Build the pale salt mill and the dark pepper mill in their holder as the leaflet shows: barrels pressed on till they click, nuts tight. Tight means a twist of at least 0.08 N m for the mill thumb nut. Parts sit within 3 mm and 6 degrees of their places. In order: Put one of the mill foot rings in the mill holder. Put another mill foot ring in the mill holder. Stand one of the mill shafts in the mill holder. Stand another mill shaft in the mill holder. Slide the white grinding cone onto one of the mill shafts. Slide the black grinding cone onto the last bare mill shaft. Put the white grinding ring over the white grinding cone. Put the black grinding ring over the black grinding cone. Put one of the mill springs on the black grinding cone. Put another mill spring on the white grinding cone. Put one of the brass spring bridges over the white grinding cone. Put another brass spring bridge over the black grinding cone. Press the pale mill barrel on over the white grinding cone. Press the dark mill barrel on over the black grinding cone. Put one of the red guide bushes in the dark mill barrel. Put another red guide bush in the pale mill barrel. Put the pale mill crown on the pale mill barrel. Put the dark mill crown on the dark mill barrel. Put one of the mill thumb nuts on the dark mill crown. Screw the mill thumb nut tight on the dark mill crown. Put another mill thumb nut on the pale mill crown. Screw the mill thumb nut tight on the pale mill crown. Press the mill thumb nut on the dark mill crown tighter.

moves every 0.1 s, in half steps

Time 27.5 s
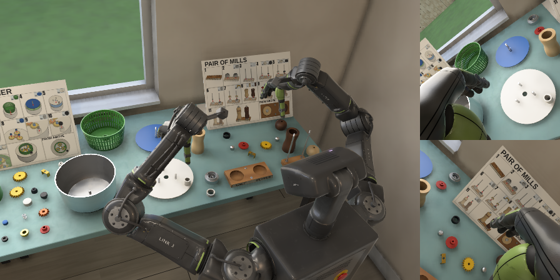C543 R571696511500600500451500587096t515488623i521606624m504606625r487607622l472604602e641698492 L495698451500600501548501412096t515512623i521394624m504394625r487393622l472396602e464699388

R502498499 L502498499
R502494499 L502494499
R502486499e500488500 L502486499e500488500
R500474497e500476500 L502474499e499476498
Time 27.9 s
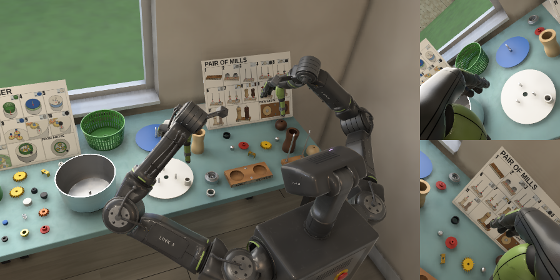C543 R571694511500600500451500587096t515488623i521606624m504606625r487607622l472604602e641696492 L495696451500600501548501412096t515512623i521394624m504394625r487393622l472396602e464698388

R500464497e500466500 L500464497e499466498
R503456497e500460500 L500456497e501460502
R503446497e496454498 L502446499e503454503
R502450499e497456500 L503450497e503456503
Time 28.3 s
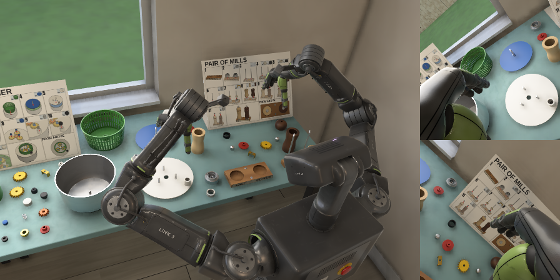C543 R571684511500600500451500587096t515488623i521606624m504606625r487607622l472604602e641688492 L495686451500600501548501412096t515512623i521394624m504394625r487393622l472396602e465689388

R500458497e500460500 L503458497e500460500
R500460497e500462500 L502460499e500462500
R502460499e500462500 L500460497e500464500
R502462499e500464500 L500462497e500464500
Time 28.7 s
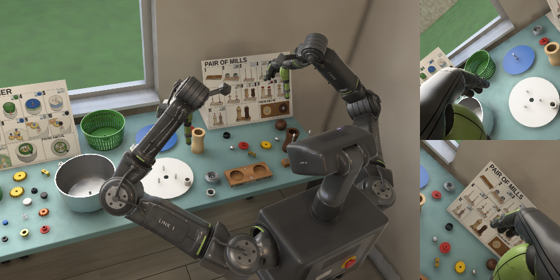C543 R571677511500600500451500587096t515488623i521606624m504606625r487607622l472604602e641679492 L495678451500600501548501412096t515512623i521394624m504394625r487393622l472396602e465680388

R502462499e500464500 L500464497e500464500
R500462497e500464500 L502462499e500464500
R500464497e500466500 L502462499e498464501
R502460499e498464501 L502460499e498462501
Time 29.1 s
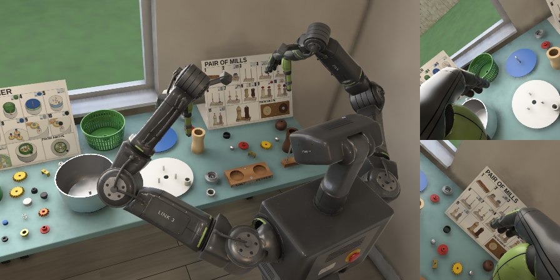C543 R571668511500600500451500587096t515488623i521606624m504606625r487607622l472604602e641671492 L495669451500600501548501412096t515512623i521394624m504394625r487393622l472396602e465672388

R503456497e500458500 L503456497e500460500
R502458496e500460500 L502458496e500462500
R503460497e500462500 L502460496e500462500
R502458499e498462501 L502460499e500462500
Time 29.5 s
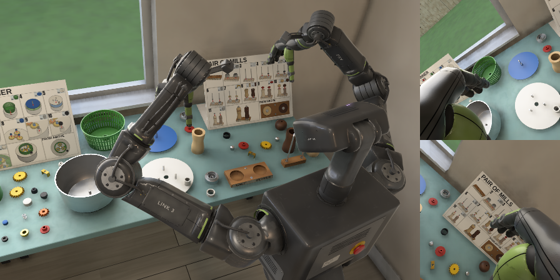C543 R571659511500600500451500587096t515488623i521606624m504606625r487607622l472604602e641662492 L495661450500600501548501412096t515512623i521394624m504394625r487393622l472396602e465663388

R502458499e498460501 L502458499e500460500
R500460497e500460500 L502458499e498460501
R500464497e501464502 L500464497e497464500
R502472499e504470502 L500472497e496470498
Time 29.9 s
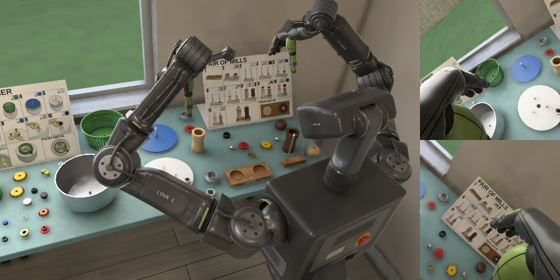C543 R571651511500600500451500587096t515488623i521606624m504606625r487607622l472604602e641653492 L495653451500600501548501412096t515512623i521394624m504394625r487393622l472396602e465655388

R502484499 L502484499e497486500
R503494497 Le500496500
hold
hold
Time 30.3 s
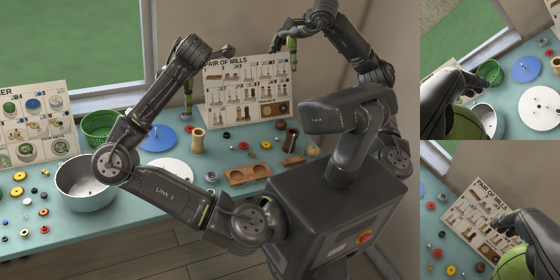C543 R571650511500600500451500587096t515488623i521606624m504606625r487607622l472604602e642651492 L495652451500600501548501412096t515512623i521394624m504394625r487393622l472396602e464653388

hold
hold
L500498497
L498502494498506504500
L491510489495514507500e492498478
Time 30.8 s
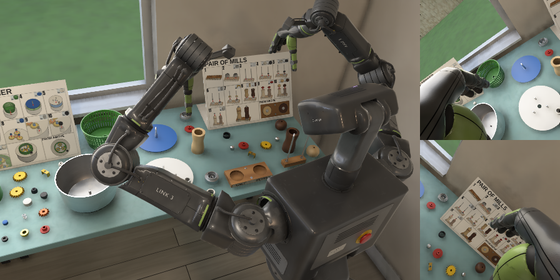C543 R571650511500600500451500587096t515488623i521606624m504606625r487607622l472604602e642651492 L494652450499600500546501411096t515512623i521394624m504394625r487393622l472396602e464653387

L485518481490524510500e488494456
L476526473486532511500e485494440
L470536465485540510500e485500430
L466544461486546509500e484508420
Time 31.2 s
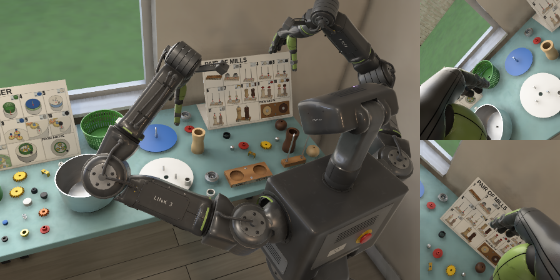C543 R571650511500600500451500587096t515488623i521606624m504606625r487607622l472604602e642651492 L489658445490599492525494403096t515512623i521394624m504394625r487393622l472396602e461652375

L466552458489548506500e488512412
L470554457493548501500e491518409
L475552456496548495500e496522413
L480550460502546493500e501524419
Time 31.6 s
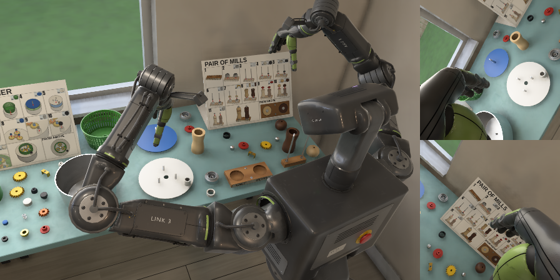C543 R571650511500600500451500587096t515488623i521606624m504606625r487607622l472604602e642651492 L482670436485598490489488401096t515512623i521394624m504394625r487393622l472396602e460655356

L486546467508540491500e504528425
L494538474511532491500e505530439
L496528480511524491500e506526454
L500518487509516492500e506516467
